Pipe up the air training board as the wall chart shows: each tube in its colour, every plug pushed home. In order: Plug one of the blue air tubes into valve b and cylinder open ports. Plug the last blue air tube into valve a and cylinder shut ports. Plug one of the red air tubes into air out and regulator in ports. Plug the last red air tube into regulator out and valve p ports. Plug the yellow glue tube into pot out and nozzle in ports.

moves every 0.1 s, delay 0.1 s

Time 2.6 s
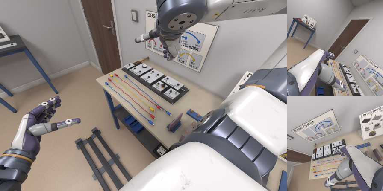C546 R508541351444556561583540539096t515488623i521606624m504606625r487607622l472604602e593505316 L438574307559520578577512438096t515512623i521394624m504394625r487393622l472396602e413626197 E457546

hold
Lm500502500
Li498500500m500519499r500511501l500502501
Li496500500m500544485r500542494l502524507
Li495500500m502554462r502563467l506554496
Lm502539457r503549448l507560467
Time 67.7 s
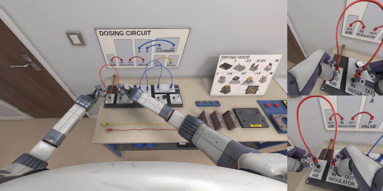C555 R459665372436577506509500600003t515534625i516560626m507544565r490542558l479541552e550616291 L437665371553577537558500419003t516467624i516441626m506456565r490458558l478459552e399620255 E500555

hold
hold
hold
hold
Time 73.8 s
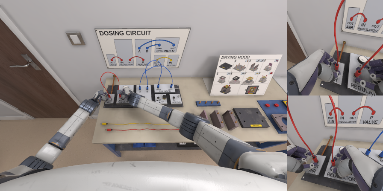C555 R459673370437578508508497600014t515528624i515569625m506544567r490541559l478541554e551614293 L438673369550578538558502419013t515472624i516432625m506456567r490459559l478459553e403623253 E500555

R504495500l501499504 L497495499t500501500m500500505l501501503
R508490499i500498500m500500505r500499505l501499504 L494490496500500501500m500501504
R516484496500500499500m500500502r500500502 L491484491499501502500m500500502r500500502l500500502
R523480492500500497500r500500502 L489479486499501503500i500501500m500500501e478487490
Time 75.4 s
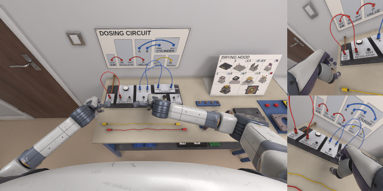C555 R511652336486599505504496600014t515527625i515568626m506543574r490540566l479539559e599605288 L438652334507598517539513409014t515473624i515432625m507456574r490459566l479461560e387613242 E500555

R540504480499499482500 L509504482494505516500
R540508483498499482500 L509507485494506517500
R539511486498500482500 L509510488494506518500
R540512487499500481500 L509512488494506518500
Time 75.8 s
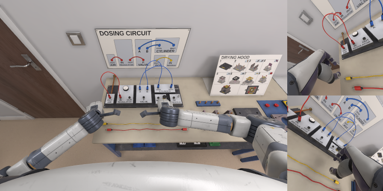C555 R529654327511599503502496600014t515527625i515568626m506543574r490540566l479539559e606602284 L441654326485598509528513405014t515473624i515432625m507456574r490459566l479461560e391617245 E500555

R541513487499499481500e511493496 L509513488494505518500
R540512487499499481500e511493496 L509513488494505517500
R540512487499499481500e510495494 L509513488494506517500
R538514487498500482500e508497493 L509514488494506517500
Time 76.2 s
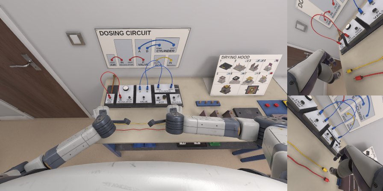C555 R544658323534594503501497600014t515527625i515568626m506543574r490540566l479539559e610600283 L443658321464593504519511403014t515473624i515432625m507456574r490459566l479461560e397620248 E500555

R533516489499500483500 L508515489494505517500
R528518490499499483500 L507517491495505516500
R520520492499499483500 L505520493495505515500e513506508
R513521495499500485500 L504522495495505514500e512505508
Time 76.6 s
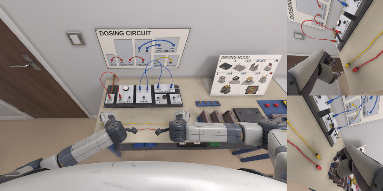C555 R561665317559581502499499600014t515527625i515568626m506543574r490540566l479539559e611601280 L446665316440580500508506400014t515473624i515432625m507456574r490459566l479461560e404624252 E500555

R507521496499500487500 L503521497496504512500e512505506
R504519497499500489500 L502519497496503510500e511504504
R502514498500499493500 L501514498498502507500
R501508499500500496500 L501509499499501504500
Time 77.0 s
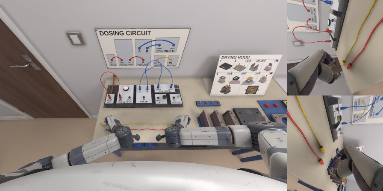C555 R564672316572570501499500600014t515527625i515568626m506543574r490540566l479539559e606605281 L447672315428570499503501400014t515473624i515432625m507456574r490459566l479461560e408626254 E500555

R501504499500500498500 L501504499499501502500
hold
hold
hold
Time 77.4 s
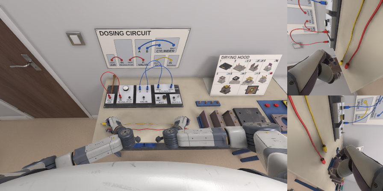C555 R565674315574567501498500600014t515527625i515568626m506543574r490540566l479539559e604606281 L447674314425567499501500400014t515473624i515432625m507456574r490459566l479461560e410626254 E500555

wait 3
R499509499 L499510500
R499518498 L499519500
R499523498 L500522500500501500500
R500521499 L500520500
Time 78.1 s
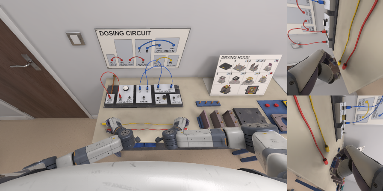C555 R565678315574567501498500600014t515527625i515568626m506543574r490540566l479539559e603608280 L447678314425567499501500400014t515473624i515432625m507456574r490459566l479461560e410627253 E500555

R500517499500499500500e493505501 L500517500
R500512500 L500512500
L500506500
R500502500
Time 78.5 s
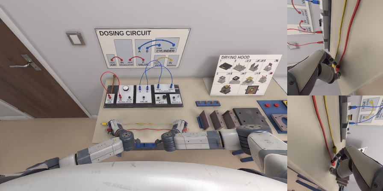C555 R564685315574567502498500600014t515527625i515568626m506543574r490540566l479539559e600610280 L447685314425567500500500400014t515473624i515432625m507456574r490459566l479461560e412627253 E500555

hold
hold
Rt500506500i500494500 L500501500t500496500i500505500
hold
Ri501493500 Li500505500
